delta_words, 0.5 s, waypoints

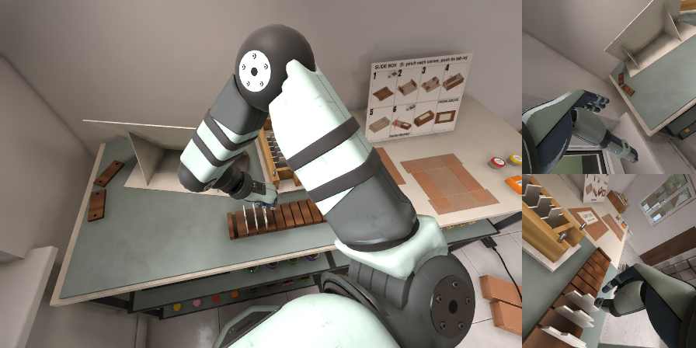R 12 544 302, 5 100 0, 100 -6 6, 5, tips 13 26 105, 13 52 106, 5 36 62, -9 34 55. L -466 322 39, 0 100 -1, 29 -1 -96, 81, tips 13 10 103, 18 -89 104, 3 -89 105, -11 -90 102. Base. Head -31 53. Camera 672, 0 80 60, 100 0 0

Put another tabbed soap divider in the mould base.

R down 27 tipright 2 open 1t500499500i500500500m500501500r500500499 L right 0 B500500500 E500500
